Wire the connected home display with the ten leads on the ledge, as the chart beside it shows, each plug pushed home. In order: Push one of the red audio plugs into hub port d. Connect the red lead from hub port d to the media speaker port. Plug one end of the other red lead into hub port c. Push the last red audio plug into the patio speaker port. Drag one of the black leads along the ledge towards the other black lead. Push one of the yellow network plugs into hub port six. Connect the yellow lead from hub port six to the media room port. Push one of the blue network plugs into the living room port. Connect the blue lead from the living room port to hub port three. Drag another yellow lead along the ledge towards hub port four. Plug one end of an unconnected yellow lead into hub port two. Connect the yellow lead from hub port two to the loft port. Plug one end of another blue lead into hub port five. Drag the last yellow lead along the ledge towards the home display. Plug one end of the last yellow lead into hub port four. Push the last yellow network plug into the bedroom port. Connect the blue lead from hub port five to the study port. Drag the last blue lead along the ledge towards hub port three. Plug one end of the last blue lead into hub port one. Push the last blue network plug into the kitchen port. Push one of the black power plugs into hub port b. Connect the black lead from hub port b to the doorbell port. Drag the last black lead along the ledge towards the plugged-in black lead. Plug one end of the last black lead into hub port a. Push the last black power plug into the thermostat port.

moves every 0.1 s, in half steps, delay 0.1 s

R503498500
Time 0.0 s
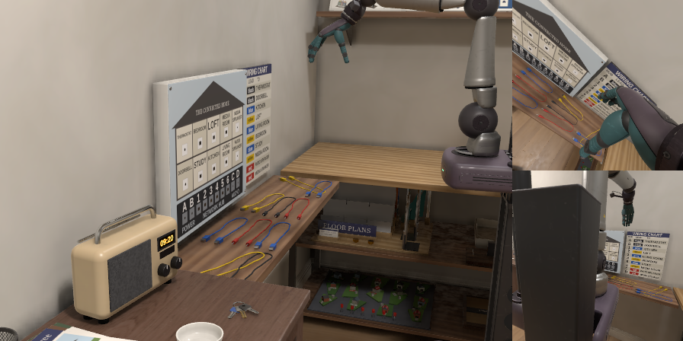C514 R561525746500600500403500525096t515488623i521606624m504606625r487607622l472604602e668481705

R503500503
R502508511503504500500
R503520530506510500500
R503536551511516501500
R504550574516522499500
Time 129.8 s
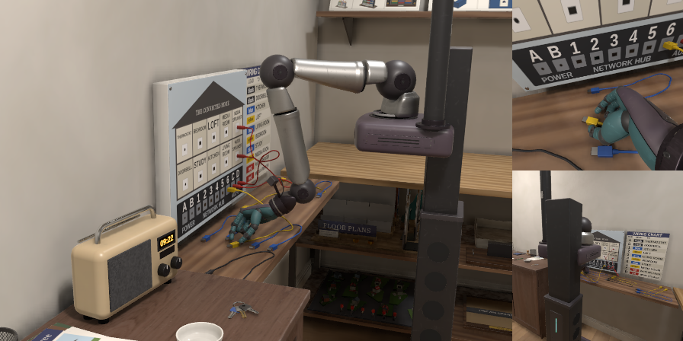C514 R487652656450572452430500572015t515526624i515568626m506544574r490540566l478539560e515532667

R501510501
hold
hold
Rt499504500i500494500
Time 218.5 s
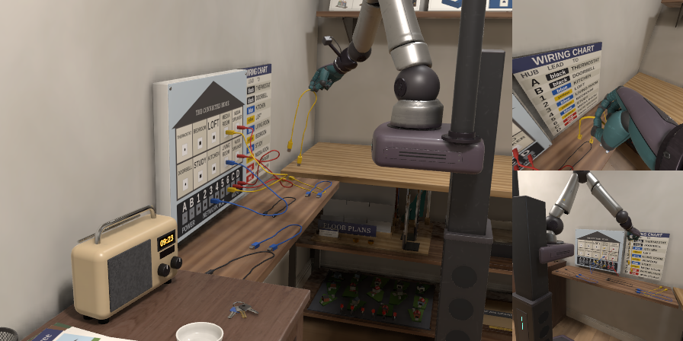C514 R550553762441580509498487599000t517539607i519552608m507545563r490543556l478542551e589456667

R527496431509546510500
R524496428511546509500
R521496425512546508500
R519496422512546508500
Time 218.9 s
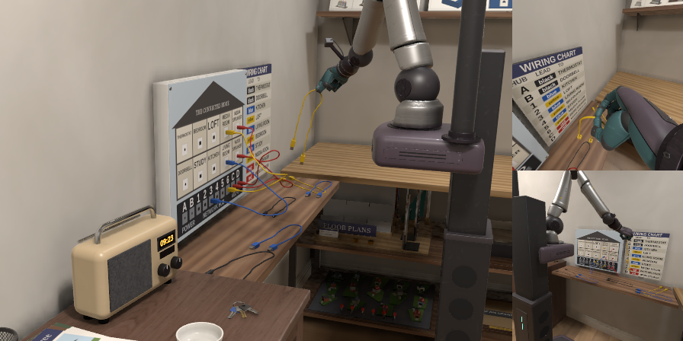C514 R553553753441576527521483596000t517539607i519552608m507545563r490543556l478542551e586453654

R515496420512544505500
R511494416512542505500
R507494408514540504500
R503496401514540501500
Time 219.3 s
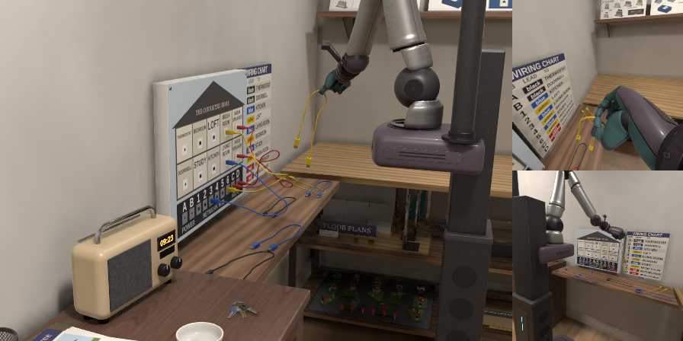C514 R555552740448572546544477587000t517539607i519552608m507545563r490543556l478542551e584452640

R498496392513540499500
R493498383514540498500
R486498376513536497500
R479498371512532495500
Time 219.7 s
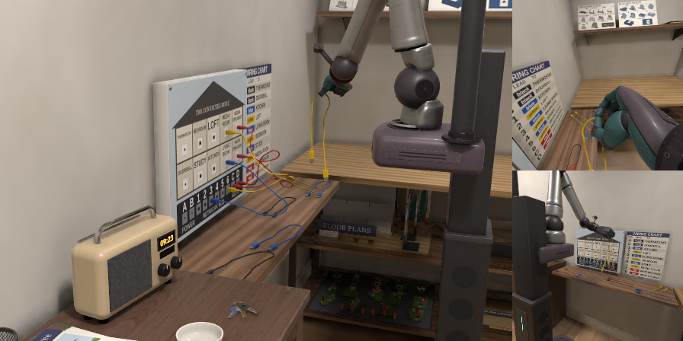C514 R554551722460568562562471572000t517539607i519552608m507545563r490543556l478542551e585452631

R472498367509528495500
R467498363509522495500
R461498363509518495500
R456498363506512495500
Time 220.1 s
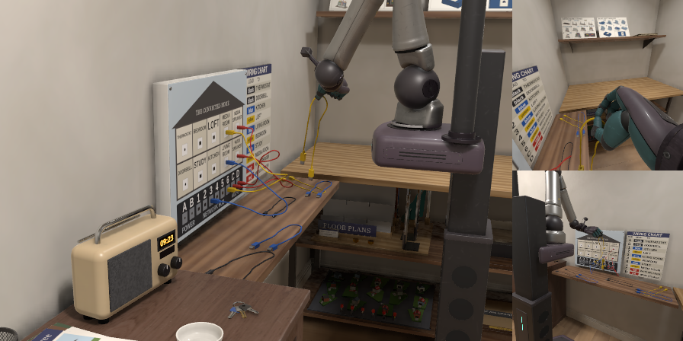C514 R550551700472565571572465560000t517539607i519552608m507545563r490543556l478542551e582453624

R451498364503506495500
R447498365502500496500
R444498368e479518446
R441498370500494497500e481520445
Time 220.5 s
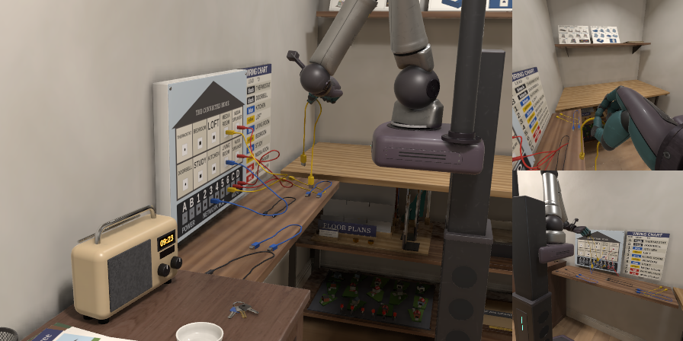C514 R542551677477565573572461557000t517539607i519552608m507545563r490543556l478542551e579456616

R437500372499490499500
R435500373497486500500
R432498376496484501500
R429498378494480502500
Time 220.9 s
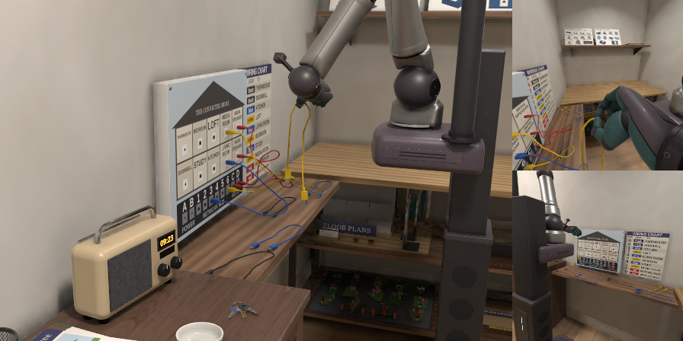C514 R531551656474566571569461561000t517539607i519552608m507545563r490543556l478542551e576459608

R426498381491478502500
R423500386490476504500
R420500389487474503500e489520467
R416502393483472505500e489520470
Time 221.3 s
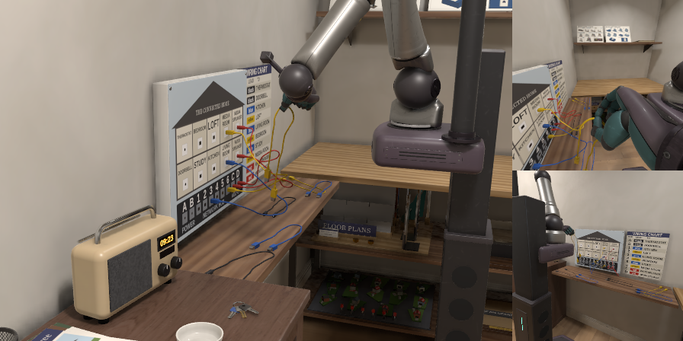C514 R518551636465568564561465571000t517539607i519552608m507545563r490543556l478542551e574462603

R411502400480470504500
R406502407479470503500
R401504416477470504500
R398506425474470504500
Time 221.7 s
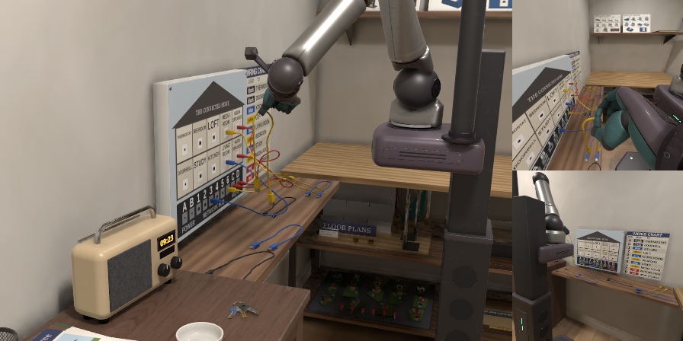C514 R501552618455574550549474583000t517539607i519552608m507545563r490543556l478542551e571465599

R396510432469470504500
R397512442466470504500
R399514450463472504500e472510511
R403518460460472503500
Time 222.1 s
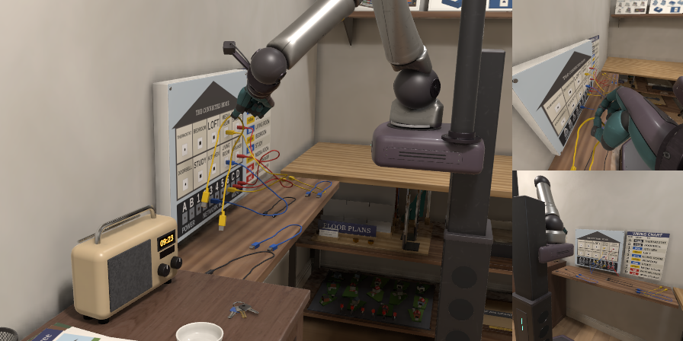C514 R483555606447580528535490593000t517539607i519552608m507545563r490543556l478542551e566467600

R411522469459474502500
R419528478457476503500
R430536487456478502500
R442546495454480503500
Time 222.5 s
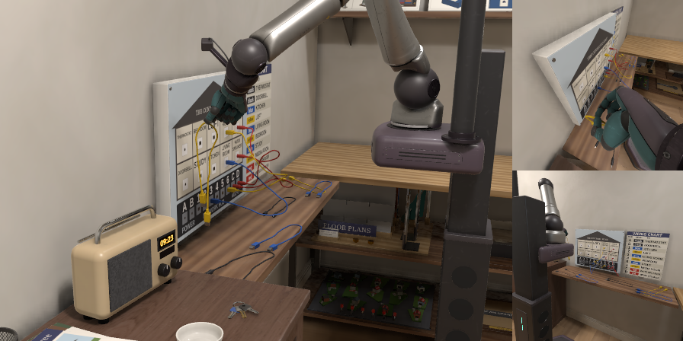C514 R468559600443582501521513597000t517539607i519552608m507545563r490543556l478542551e560468605

R457556503456482502500
R471566512459484499500
R485574522465486497500
R495582531471490494500
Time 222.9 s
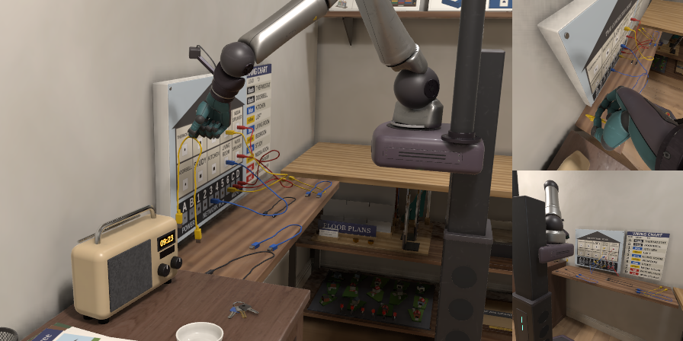C514 R460569599444579476511536593000t517539607i519552608m507545563r490543556l478542551e555469613

R508588539476492492500
R517596546484496488500
R524600557491498487500
R530602564497498484500
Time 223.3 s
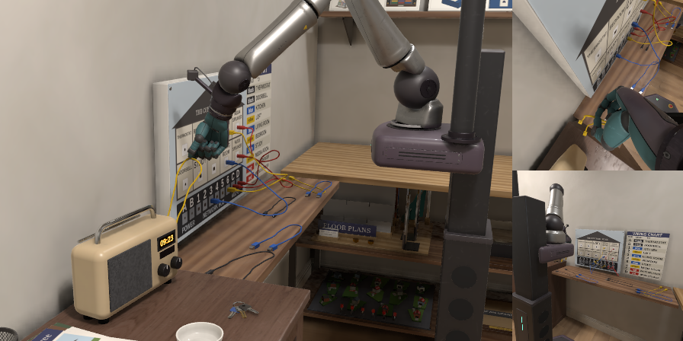C514 R461584604449578463510547588000t517539607i519552608m507545563r490543556l478542551e548473619

R537600574504500483500
R542598583508500482500
R544594589512502481500
R547590595515502481500
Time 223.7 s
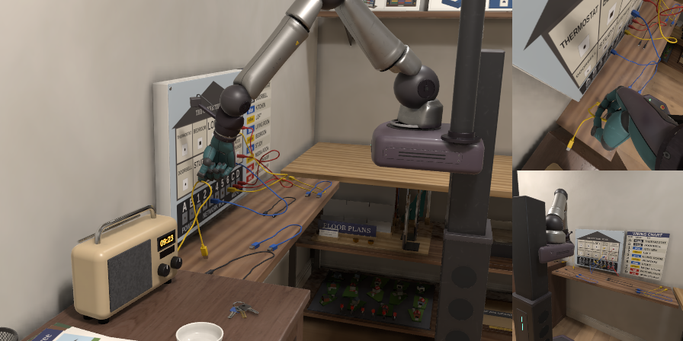C514 R467601616457583465514545588000t517539607i519552608m507545563r490543556l478542551e541479623

R548586599517502483500
R552582604517500483500e466542507
R552578604515500484500
R553574605515500484500
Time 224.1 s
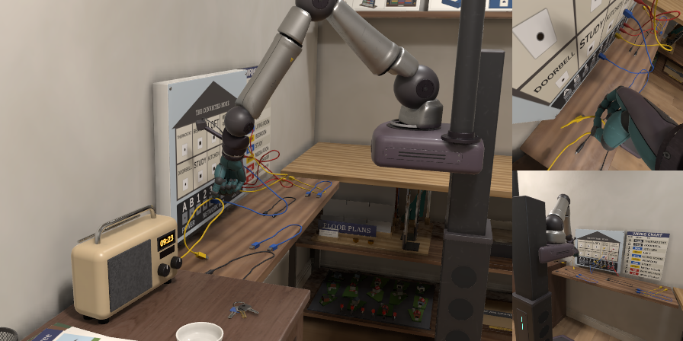C514 R475616633466590473519535592000t517539607i519552608m507545563r490543556l478542551e535486625

R553572605516500485500
R552570604516500485500
R544560589515500487500e470550505
R531540558e480534502
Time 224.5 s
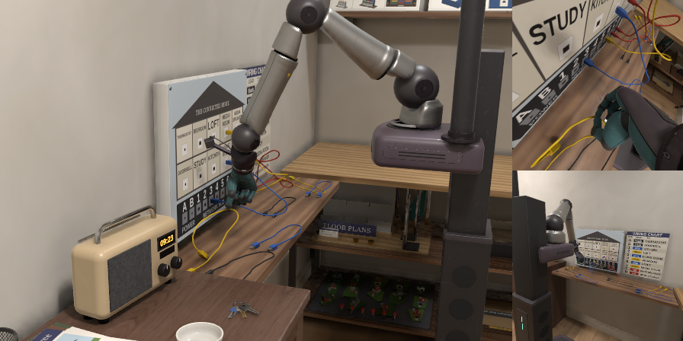C514 R484629651475595481521525595000t517539607i519552608m507545563r490543556l478542551e529494627

Re490518498
hold
hold
hold
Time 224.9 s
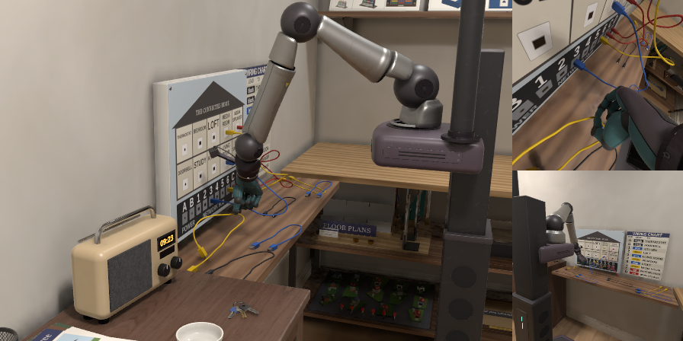C514 R487633656478596484522521595000t517539607i519552608m507545563r490543556l478542551e528496627

hold
R503498503
R501498504
hold
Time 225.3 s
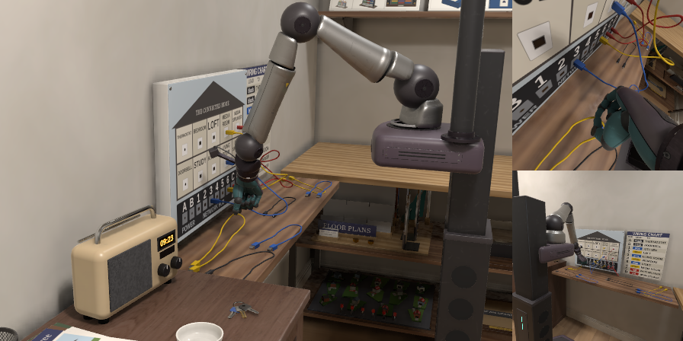C514 R487633656478596484522521595000t517539607i519552608m507545563r490543556l478542551e528496627

hold
hold
R517522531504498496500
R532546560510498491500
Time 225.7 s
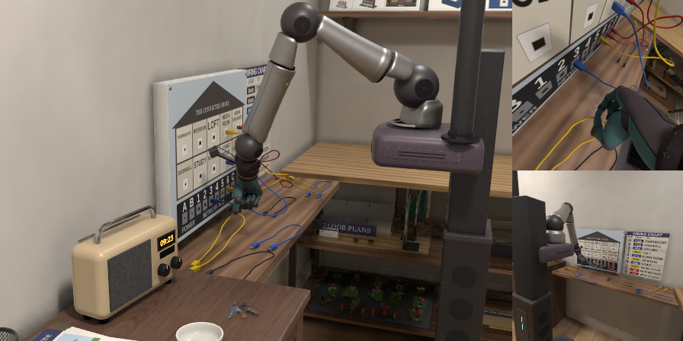C514 R487633656478596484522521595000t517539607i519552608m507545563r490543556l478542551e528497628

R542564580514498485500
R542566580516498485500e471572504
R538562573515498487500e474570501
R534558566513498488500e478570496
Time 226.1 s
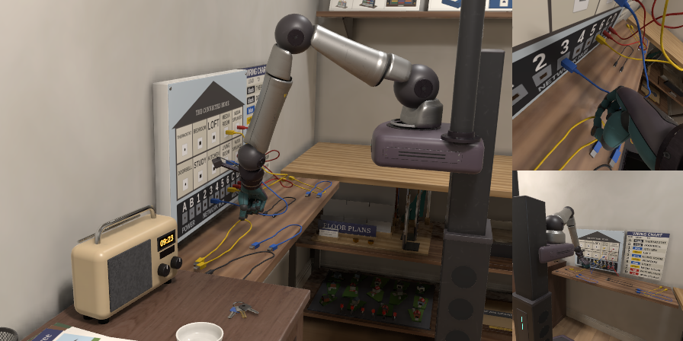C514 R493643669486599491522512597000t517539607i519552608m507545563r490543556l478542551e523508629

R529550554512498489500e482562500
R524544545510498491500
R521536535510498494500
R515528529509498495500
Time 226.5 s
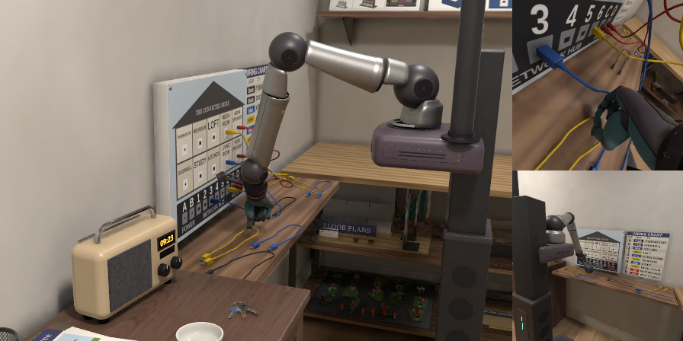C514 R498652678492600497521504598000t517539607i519552608m507545563r490543556l478542551e520518629

R513522521507500496500
R510516515504500496500
hold
R504504504
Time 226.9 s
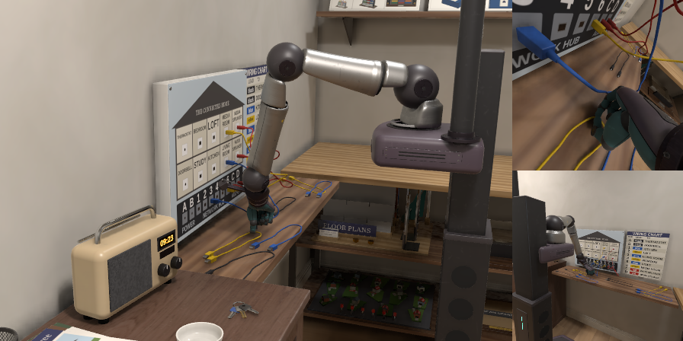C514 R500656681495600501521500598000t517539607i519552608m507545563r490543556l478542551e519522629

hold
hold
hold
Rt501507496i501495496m500500501
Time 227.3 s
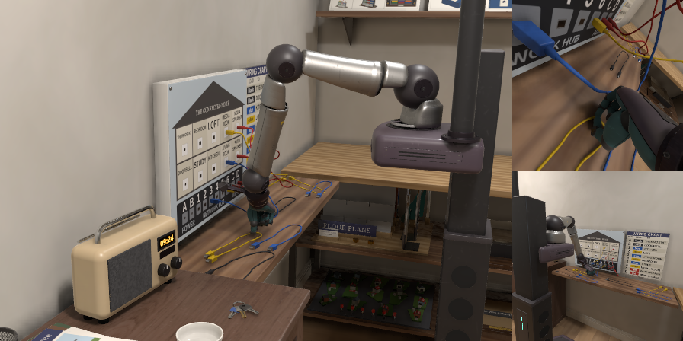C514 R500656681495600501521500598000t517539607i519552608m507545563r490543556l478542551e519522630

Rt501500498i500503498m500499505r500498504l501498502
Rt501491499i499511499m500499510r501496505l500499504
Rt500488501i498514500m500500507r500498505l500498505
Rt500489502m500500503
Rt499495500m500500502r500500502l500500502
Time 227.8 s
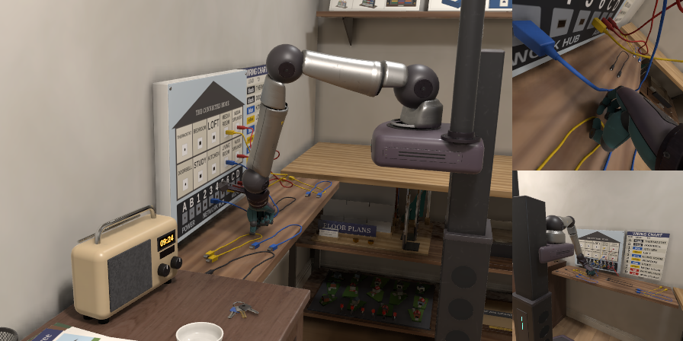C514 R500656681495600501521500598009t517530606i518564607m507544571r490540561l478539556e519522630

Rm499500503r500500502l501500502
Rr500500502
R501498499t499490501i499511500r500500502l501500502
R499496493t498483509i498519511m500500501r500500502l500500502
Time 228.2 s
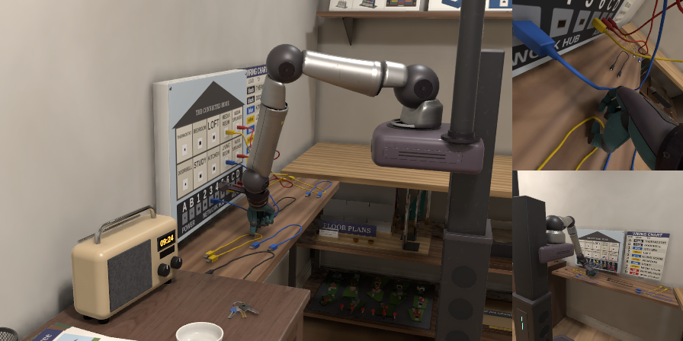C514 R500656681495600501521500598013t517527606i517567608m506544574r490540564l479539558e519522630

R497494487t497483512i498516511r500500502
R494490484t498489509i499509508
R494492484t498495504i500508505
R493490483t498494502i500506502
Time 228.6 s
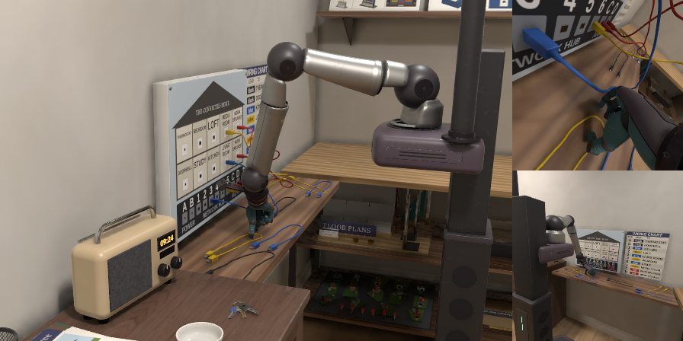C514 R499654679495600502521500598038t514511617i515585619m506544574r490540566l478539560e520520629

R493482483t498495502
R494474484t502498500
R497464487i500499500
R497460487t502501499i500498499e509466492
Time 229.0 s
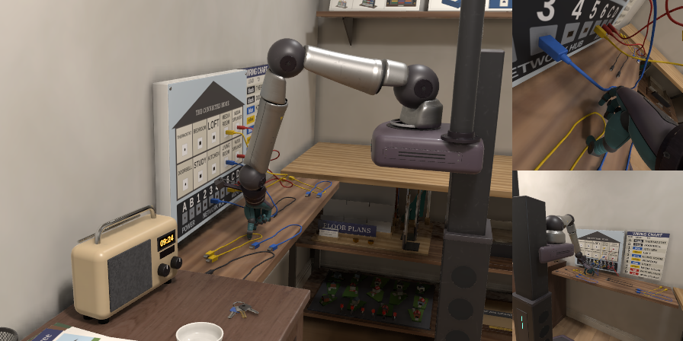C514 R498651676495600501521500598045t514506619i515589620m506544574r490540566l478539560e521516628

R494452484
R494448484
R495448486
R496456490
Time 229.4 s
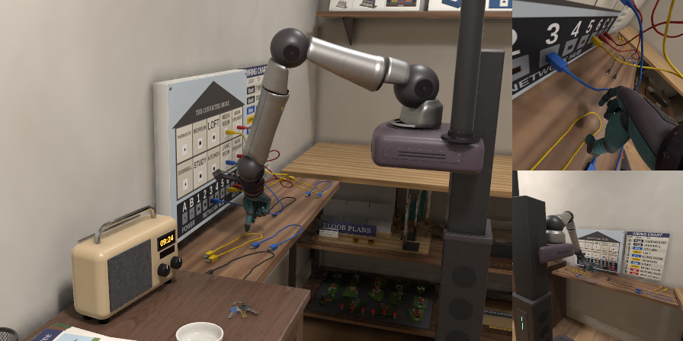C514 R496642673495600501521500598043t515507618i515586619m506544574r490540566l478539560e523509627

R499468493
hold
hold
hold
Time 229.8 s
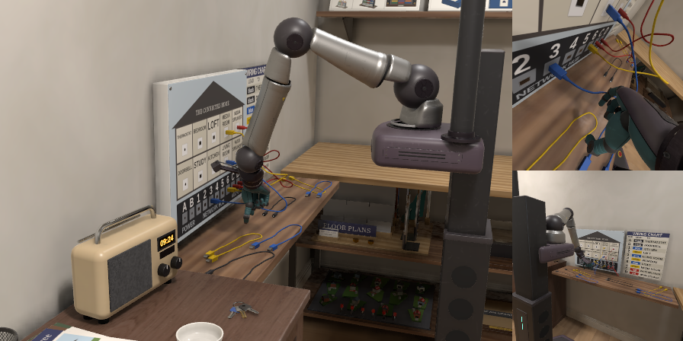C514 R496639672495600501521500598043t515508618i515586619m506544574r490540566l478539560e524505627

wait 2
R503498500
R507488499
R517478495
R536466489
R558460484e524456470
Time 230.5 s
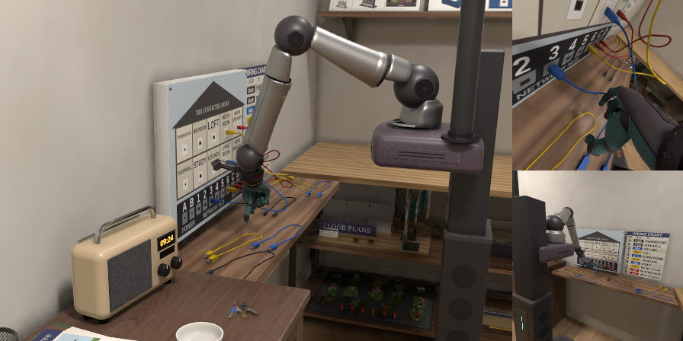C514 R497637672495600501521500598043t515508618i515586619m506544574r490540566l478539560e525502627

R584458477e531452454
R601462469e536454441
R614470466e536462436
R615476464e537472430
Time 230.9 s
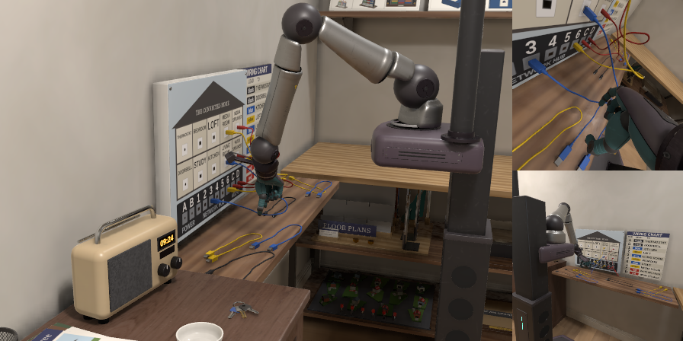C514 R510630667495600501521500598043t515508618i515586619m506544574r490540566l478539560e531495617

R605484468e532484431
R587488474
R556494485
R530498495
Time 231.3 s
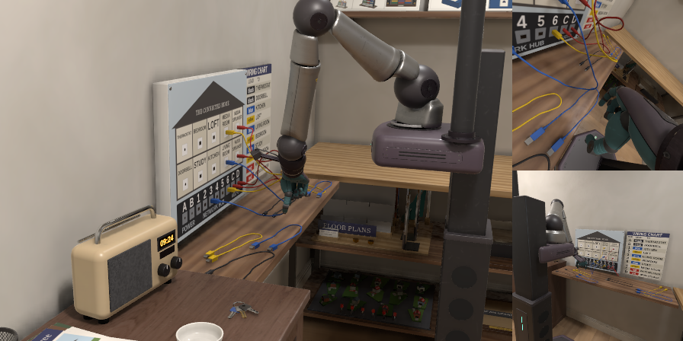C514 R527627661495600501521500598043t515508618i515586619m506544574r490540566l478539560e536492607

hold
hold
hold
hold
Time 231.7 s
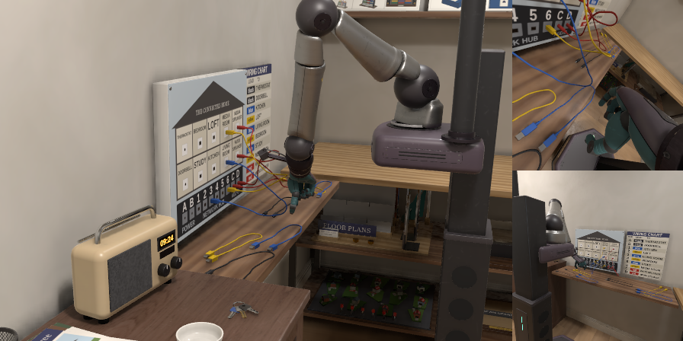C514 R529627661495600501521500598043t515507618i515587619m506544574r490540566l478539560e536493606

hold
Rt500499501i500501501
Rt501495504i500505504
Rt503489505i500512505
Rt501485504i500514504
Rt500487502i501512501
Rt501492500
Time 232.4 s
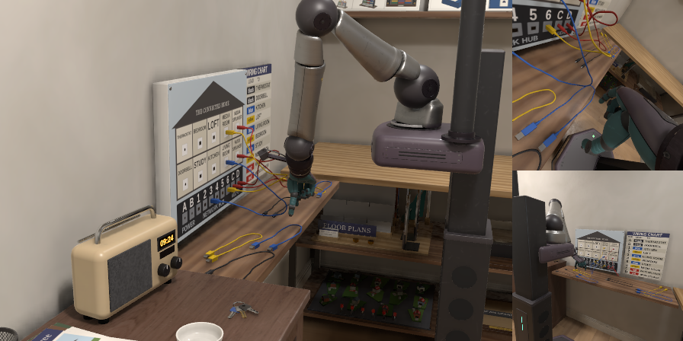C514 R529627661495600501521500598064t517494623i515602625m506544574r490540566l478539560e536493606

Rt499496499i500502499
hold
hold
hold
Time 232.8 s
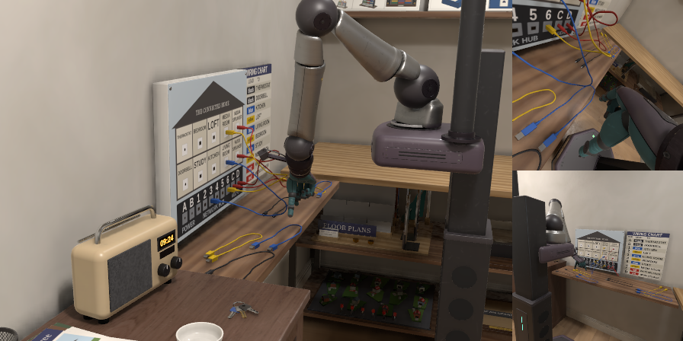C514 R529627661495600501521500598070t516488623i515602625m506544574r490540566l478539560e536493606

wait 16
R499496499503498500500t500511502i500495500
R492492497507496502500t500518501i500489500
R483486493513492502500t500516501
R478484490518490502500t500512500
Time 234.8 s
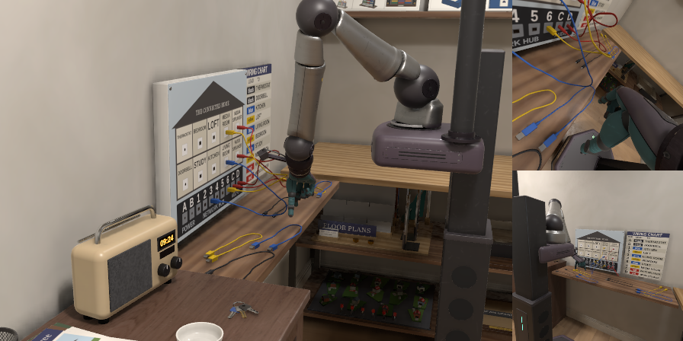C514 R528627661495600503520498598052t515501624i515592627m506544574r490540566l478539560e537493604

R468478488524486503500t500514500i500492499
R460474485530484503500t500514500i500488500
R446468484532478506500t500512500i500487500
R436464485532472509500t500509500i500488500e532526431
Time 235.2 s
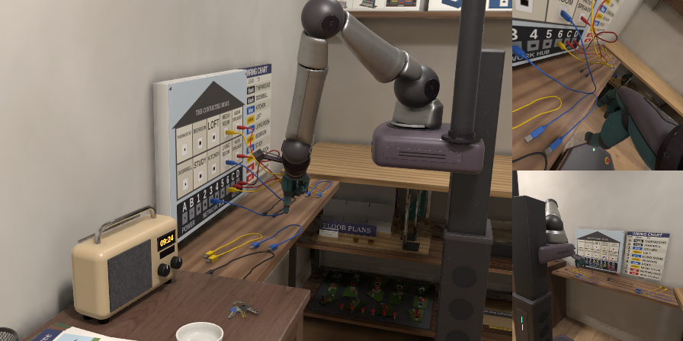C514 R522623659493598517512484598030t515517624i515581625m506544575r490540566l478539560e540495595

R428466492526466511500t500508500i500488500e537532424
R428472500519460515500t500500499i500497500m500500499e539542420
R434482510509458519500t500501500i500497500m501500500e545564409
R445492517502456520500t500501500i500497500m501500500e556598391
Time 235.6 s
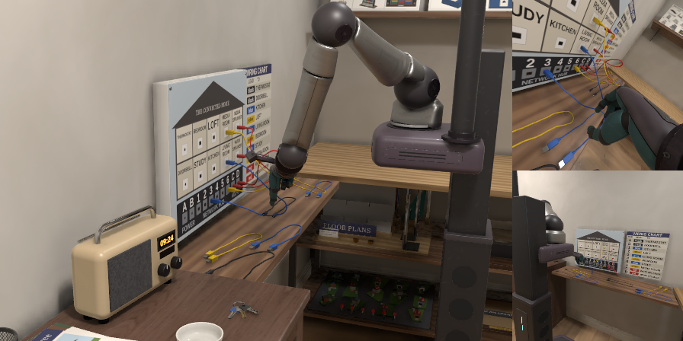C514 R509618659482594529494470595019t515523624i515571625m506544574r490540566l478539560e546501583

R461498516498464518500t501507499i501492498m500500498r500500498l501500499e560612393
R476498516496472514500t500501500i500498500m499500500r500501500l501500500e544598426
R486500515495480510500t500505499i500495499m499500499r500500499l500500499e513556472
R491502516494482508500t499497501i499503501m500500501r500500501l500500501e473500521
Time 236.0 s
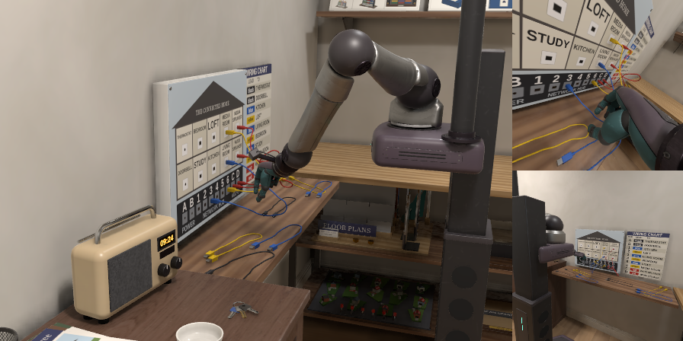C514 R502617661468592523477469592013t516527624i516566625m506543573r490540565l479539559e553516569

R486506518492480509500t500503500i500497500l500500499e433458573
R478510514488472513500t500499501i500502501m500500501l500500501e408442614
R471514512482464516500i500501500e401448636
R468514509476460518500e408466638
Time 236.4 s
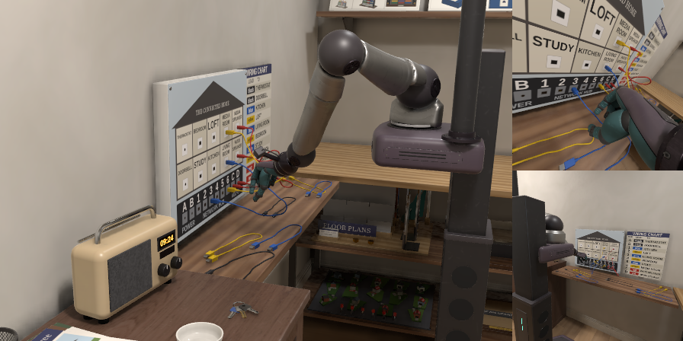C514 R497619664459590512465472589013t515527624i516566625m506543574r490540566l479539560e540509584

R468514507472460517500
R467516502471460515500
R469518501469460514500
R469520498468462512500
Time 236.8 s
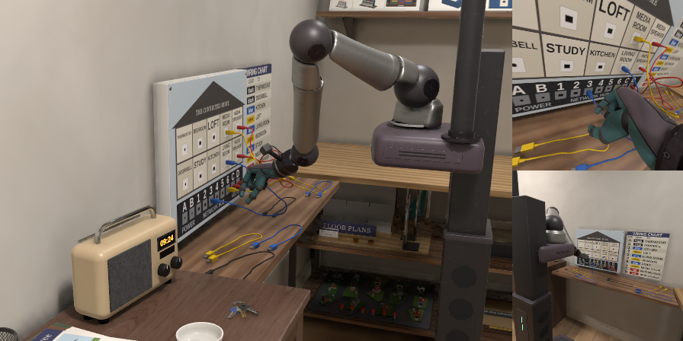C514 R492621663451587491450480584014t515527625i516567625m506543574r490540566l478539560e528507606

R469522495468462509500
R467526490468462507500e467526599
R464530487470464505500e472534583
R464534484473466505500
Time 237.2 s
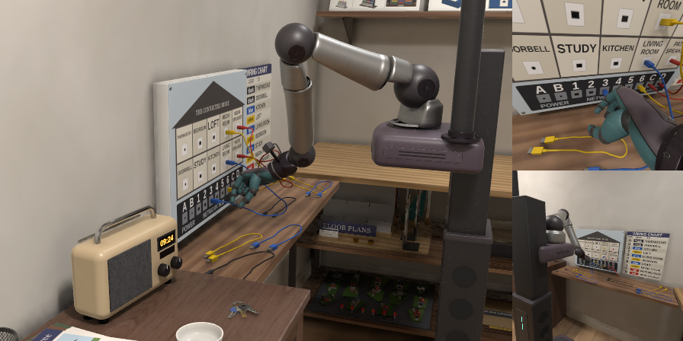C514 R486625661451580465433491574014t515527625i516567625m506543574r490540566l478539560e523511623

R466538480477472504500
R467542475481478503500
R472540474486484502500
R480536478
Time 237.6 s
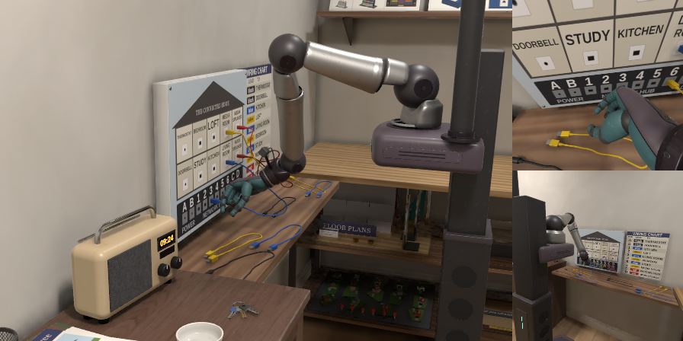C514 R480631657456573448423499563014t515527625i516567625m506543574r490540566l478539560e520518631

R488524484
R495512491500498500500
hold
hold
